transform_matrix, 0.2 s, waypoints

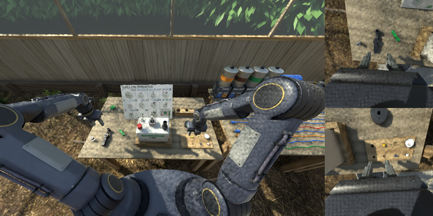R 396 -203 142, 4 0 -100, -2 -100 0, 36. L 438 421 194, 0 -1 -100, 0 -100 1, 47. Base. Head 0 49. Camera 51 1 798, 66 0 -75, 0 -100 0
right matrix: 0.999 -0.016 0.044 0.396 -0.016 -1.000 0.002 -0.203 0.044 -0.003 -0.999 0.142; gripper: 0.036
left matrix: 1.000 0.003 -0.001 0.438 0.003 -1.000 -0.007 0.421 -0.001 0.007 -1.000 0.194; gripper: 0.047
base: 0.000 0.000 0.000
head: 0.000 0.851

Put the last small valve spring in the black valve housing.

right matrix: 1.000 -0.017 0.021 0.387 -0.017 -1.000 0.000 -0.239 0.021 0.000 -1.000 0.104
